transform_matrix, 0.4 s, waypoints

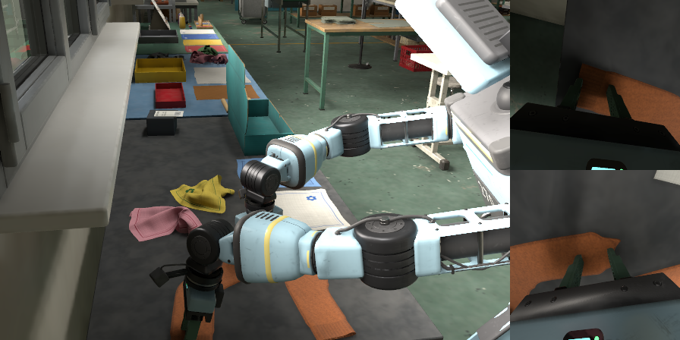R 614 -66 17, 1 0 -100, -71 -70 0, 45. L 731 224 18, 23 6 -97, 24 -97 -1, 45. Base. Camera 553 1015 710, 6 -92 -40, -100 -7 2
right matrix: 0.701 -0.713 0.006 0.614 -0.713 -0.701 -0.004 -0.066 0.007 -0.001 -1.000 0.017; gripper: 0.045
left matrix: 0.943 0.239 0.233 0.731 0.231 -0.971 0.065 0.224 0.242 -0.007 -0.970 0.018; gripper: 0.045
base: 0.000 0.000 0.000

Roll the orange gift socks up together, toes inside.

right matrix: 0.701 -0.713 0.006 0.614 -0.713 -0.701 -0.004 -0.066 0.007 -0.001 -1.000 0.011
left matrix: 0.943 0.240 0.233 0.733 0.231 -0.971 0.065 0.224 0.242 -0.008 -0.970 0.011
